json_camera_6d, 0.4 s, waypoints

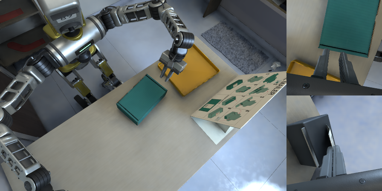R -305 487 562, 24 97 5, 16 1 -99, 0. L 105 -89 799, -28 62 73, -74 -62 25, 20. Base. Camera 854, 5 -38 -92
{"right": {"position": [-0.305, 0.487, 0.562], "rotation": [0.957, -0.246, 0.156, 0.164, 0.014, -0.986], "gripper": 0.000}, "left": {"position": [0.105, -0.089, 0.799], "rotation": [-0.611, 0.476, -0.632, -0.741, -0.624, 0.246], "gripper": 0.020}, "base": [0.000, 0.000, 0.000]}

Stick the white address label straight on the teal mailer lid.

{"right": {"position": [-0.299, 0.484, 0.531], "rotation": [0.955, -0.253, 0.155, 0.190, 0.116, -0.975], "gripper": 0.000}, "left": {"position": [0.105, -0.089, 0.799], "rotation": [-0.611, 0.476, -0.633, -0.741, -0.625, 0.246], "gripper": 0.020}, "base": [0.000, 0.000, 0.000]}
